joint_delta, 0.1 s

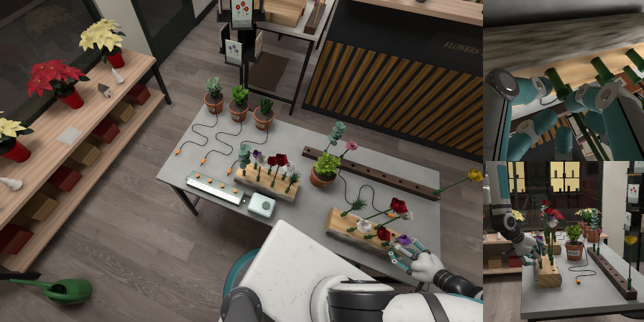R joints 55 56 115 -119 -47 15, 399 -206 125, 39 56 -73, 45 57 69, 44, tips 0 -31 147, 14 -3 143, 17 24 147, -17 24 147, -15 -3 143. Torso joints 886. Base. Camera -4 221 994, 39 27 -88, 56 -83 0

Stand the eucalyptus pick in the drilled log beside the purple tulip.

R541454521476492533497t500501500i509496502m500499500r500499500l492496502 B500500500
